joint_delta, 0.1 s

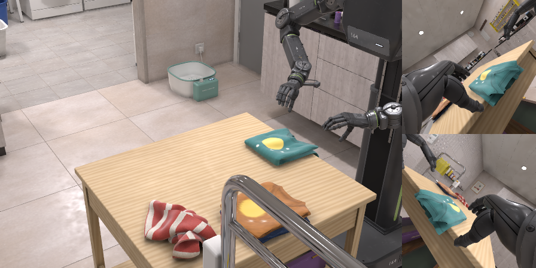R joints 1 62 -61 127 -66 -34 104, 363 -123 892, 55 33 -77, 66 40 64, 71, tips 12 -3 104, 18 81 105, 3 81 105, -11 81 103, -24 82 89. L joints -26 44 -28 128 -52 -15 76, 361 116 895, 57 -33 -75, -66 37 -66, 70, tips 12 2 105, 18 -81 106, 3 -81 105, -11 -81 102, -23 -80 90. Torso joints 792. Base. Camera 1544 1182 1776, -45 -74 -50, -85 52 -1

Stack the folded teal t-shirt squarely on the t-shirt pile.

R466459497414240494708501t500500500i500501500m500500500r500500500l500499500 L388244695416379794463502t500502500i500500500m500499500r500500500l499497499 B500500500
